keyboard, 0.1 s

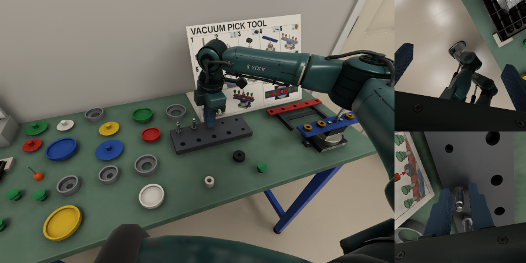R 37 408 455, 0 100 0, 31 0 -95, 21. L -524 236 -18, -1 100 1, 46 0 89, 110. Base. Head -18 45. Camera 453, 0 71 71, 100 0 0

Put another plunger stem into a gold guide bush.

R> r1 x20
